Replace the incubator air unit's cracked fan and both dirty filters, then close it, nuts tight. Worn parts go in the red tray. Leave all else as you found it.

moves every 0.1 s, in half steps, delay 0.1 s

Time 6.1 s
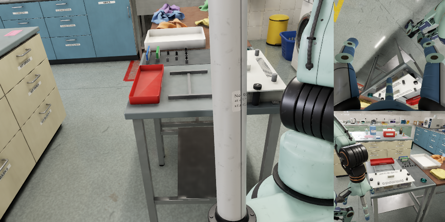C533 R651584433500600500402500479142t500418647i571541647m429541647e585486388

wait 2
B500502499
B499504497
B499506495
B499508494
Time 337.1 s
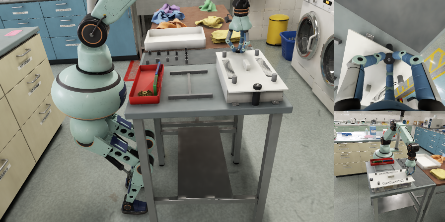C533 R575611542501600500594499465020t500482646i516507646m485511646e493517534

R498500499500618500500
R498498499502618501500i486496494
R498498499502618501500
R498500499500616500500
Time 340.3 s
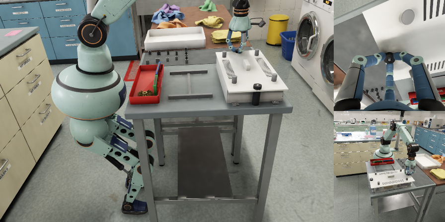C533 R574611542501600500415501447019t500482645i515509646m487510645e493517534

R500500500500548500500
R501500498500518500500
Ri471485480m522482483
hold
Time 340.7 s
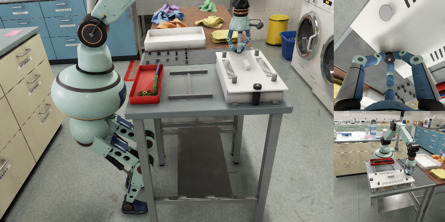C533 R574611542501600500406501466019t500482646i517508646m488511645e493517534

Rt500516492i477489486m517486488
R503500499500498500500t500506498i492496497m506495497
R503500499500496500500t500499500i501500500m499501500
R501500498500496500500t500497500i502501500m498501500
R501500498500488500500t500495500i504502500m496502500
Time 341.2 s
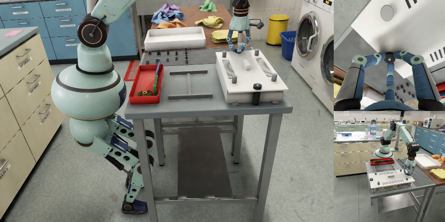C533 R574611542501600500407501462024t500480646i519509647m486512646e493517534

R501500498500448500500t500494500i505503499m493502500
R500500500500408500500t500503501i495499500m496498501
R500500500500388500500t500503501i495499500m497498501
R500500500500392500500t500504500i495499500m498499500
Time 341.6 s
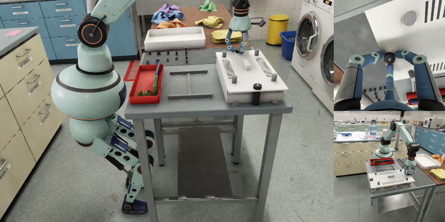C533 R574611542501600500443500418027t500479647i518510647m481512646e493517534

R500500500500432500500t500505500i498499500m499500500
R500500500500476500500t500506500i500499500
Rt500501500i498498499m501499500
R500500500500506500500t500508495i487491493m512493495
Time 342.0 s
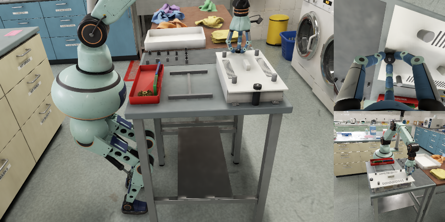C533 R574611542501600500470500405025t500482647i517511647m480511646e493517534

R500502500500534500500t500516490i477485485m522487488
R500500500500566500500t500522487i471482479m526485483
R500498500500580500500t500516491i478487486m517489489
R500498500500582500500t500517491i475489485m516487489
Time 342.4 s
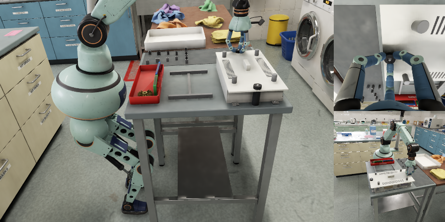C533 R574611543501600500430500429020t500483646i519505646m488512644e493517534

R501498498500582500500t500519490i470491483m515484489
R501498496500578500500t500522488i466492479m516481487
R498498499500546500500i467495481m516479486
R497498501500518500500i468496481m516478485
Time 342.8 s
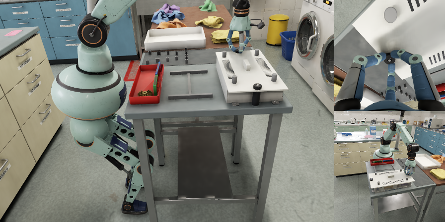C533 R575611542501600500406501466018t500483645i517502645m488514644e493517534

Ri467497481m515477485
hold
Rt501516492i474495486m514483489
Rt500506498i491499497m504494498
R497496501t500499500i501501500m499500500
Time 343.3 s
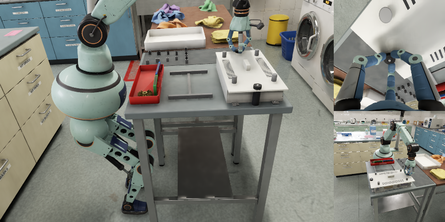C533 R575611542501600500406501467020t500482646i518502646m488514644e493517534

Rt500497500i502502500m497501500
Rt500496499i503503499m495502500
Rt500494500i505507500m491501501
Rt500494500i505508500m493499501
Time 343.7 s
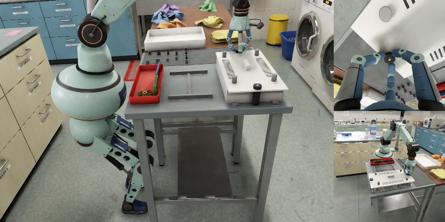C533 R574610542501600500406501467031t500477646i522506646m482515645e493517534

Rt500496501i502508501m495498502
Ri499505501
Rm498499501
hold
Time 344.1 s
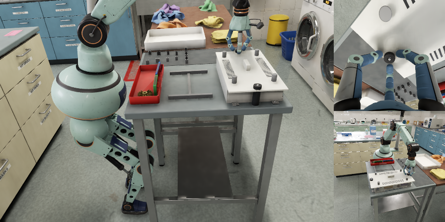C533 R574610542501600500406501466036t500474647i523513647m478513647e493517534

hold
R500492500
R500480500
R500460500
R496446499
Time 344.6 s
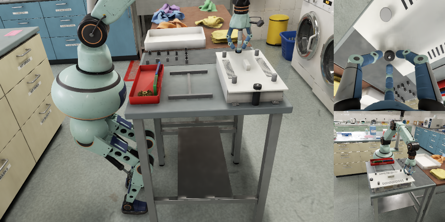C533 R574606542501600500406501466036t500474647i523513647m478513647e492515534

R484446499
R470450496
R455460496
R451470496
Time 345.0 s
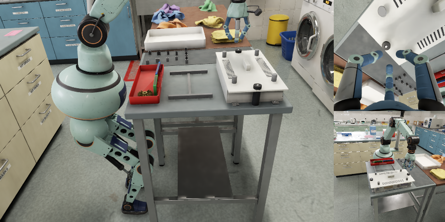C533 R567594541501600500406501466036t500474647i523513647m477513647e485507533

R461478498
R475486498
R487496500
hold
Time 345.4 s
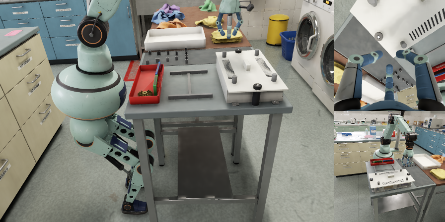C533 R562592541501600500406501466036t500474647i523513647m477513647e479502533

hold
hold
hold
hold
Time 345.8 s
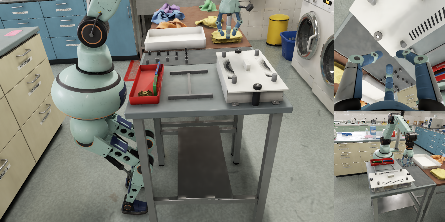C533 R562592541501600500406501466036t500474647i523513647m477513647e479502533

hold
hold
hold
hold
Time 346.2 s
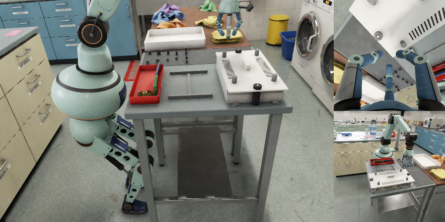C533 R562592541501600500406501466036t500474647i523513647m477513647e479502533

done
